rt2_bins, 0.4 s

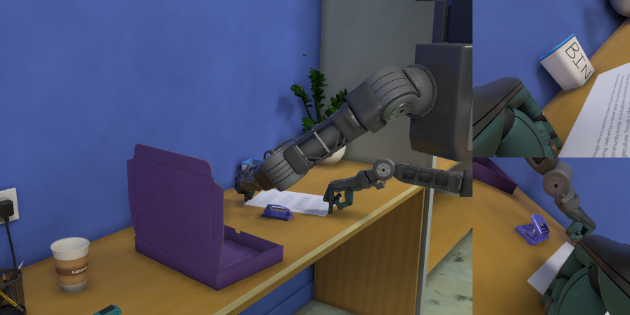R 466 61 761, 22 26 -94, 61 72 34, 0, tips 21 44 81, 17 48 125, 6 43 74, -10 40 66. L 725 244 761, 43 -12 -89, -86 26 -45, 0, tips 21 -43 80, 18 -45 123, 6 -43 74, -10 -40 66. Base. Camera -901 1185 1374, 85 -47 -24, -49 -87 -1

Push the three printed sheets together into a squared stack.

0 128 128 140 128 128 128 255 128 128 128 128 128 128 128 128 128 128 128 128 128 127 140 128 128 128 255 128 128 128 128 127 128 128 128 128 128 128 128 128 128 128
